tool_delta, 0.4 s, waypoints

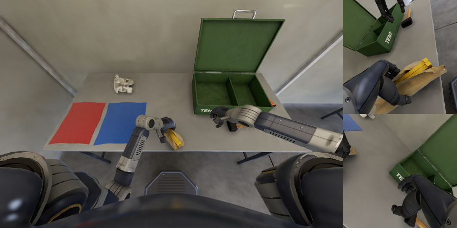R 252 578 323, 1 100 -5, -20 5 98, 50, tips 15 14 124, 21 79 125, 4 79 125, -13 80 122, -28 81 109. L -17 662 297, -2 100 -1, -82 -2 -56, 54, tips 17 0 124, 21 -70 126, 3 -70 126, -13 -68 122, -27 -65 110. Base. Head 0 57. Camera 725, 0 84 54, 100 0 0

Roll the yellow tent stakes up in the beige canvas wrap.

R500500500500500500501t500500500i500499500m500500500r500500500l500500500 L499498498499499528485t499476500i499513496m501507498r501504499l500500500 E501500
